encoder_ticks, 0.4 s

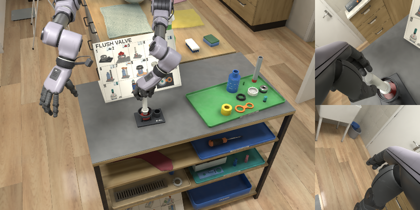R joints 44 -7 53 154 67 -143, 704 -141 1159, 0 0 -100, 87 -50 0, 96, tips 15 -12 123, 26 105 124, 5 106 125, -16 106 122, -40 102 103. L joints 14 -4 75 34 -78 -76, 476 135 1000, 0 -3 -100, -31 95 -3, 29, tips 15 -25 124, 22 -70 126, 5 -69 125, -12 -41 59, -27 -38 54. Torso joints 772. Base. Camera 1513 218 1916, -73 -2 -68, -3 100 0
2546,1973,2652,3798,2807,421,96,15,-12,123,26,105,124,5,106,125,-16,106,122,-40,102,103,2202,2008,2901,2435,1166,1187,29,15,-25,124,22,-70,126,5,-69,125,-12,-41,59,-27,-38,54,772,0,0,2048

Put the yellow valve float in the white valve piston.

2545,1973,2653,3797,2807,422,96,15,-12,123,26,105,124,5,106,125,-16,106,122,-40,102,103,2165,2043,3011,2449,1136,1276,59,15,-9,124,24,-85,126,5,-85,125,-12,-40,65,-27,-38,59,772,0,0,2048
